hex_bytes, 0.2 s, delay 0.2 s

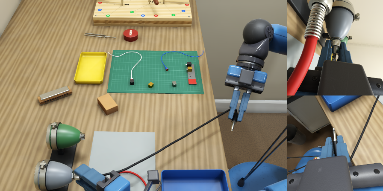R 237 626 567, -27 64 -71, -93 0 36, 11. L -132 637 399, -76 13 64, 0 -98 20, 18. Base. Camera 709, 0 70 72, 100 0 0

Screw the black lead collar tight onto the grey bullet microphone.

800800800800800800FFF7F57FB80B9B87F8A29E16800800800
